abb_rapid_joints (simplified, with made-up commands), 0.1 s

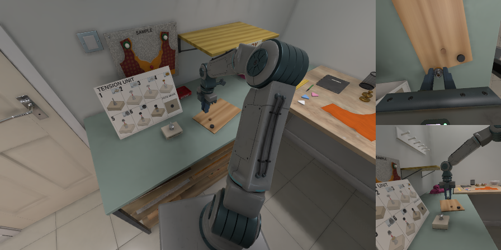R joints 32 34 34 97 -22 56 -100, 579 -70 93, 0 0 -100, -94 -34 0, 21. Torso joints 492. Base. Camera 1 135 642, 65 -12 -75, -19 -98 0
MoveAbsJ [32.5,33.7,34.3,96.9,-21.9,56.5,-100.1], v10, fine, tool0;
g_MoveTo 20.5;
Set_torso [492.3];
Set_base [0.0,0.0,0.0];

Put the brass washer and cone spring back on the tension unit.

MoveAbsJ [28.8,30.1,35.6,99.8,-20.3,56.9,-95.4], v300, fine, tool0;
g_MoveTo 17.9;
Set_base [-0.1,0.0,0.0];
